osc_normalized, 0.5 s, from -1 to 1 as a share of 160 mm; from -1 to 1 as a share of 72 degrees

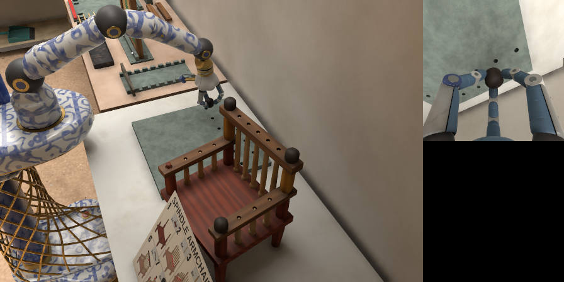R 666 -38 125, 13 9 -99, 82 55 16, 30, tips 0 -23 146, 21 12 146, -19 11 146. Base. Camera 229 -1195 1064, 26 68 -68, 93 -36 -1

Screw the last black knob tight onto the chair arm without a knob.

[-0.430, -0.639, 0.334, -0.002, 0.003, 0.267, 0.79, 0.000, 0.000, 0.000, 0.000, 0.000, 0.000, 0.000, 0.000, 0.000, 0.000, 0.000, 0.000]
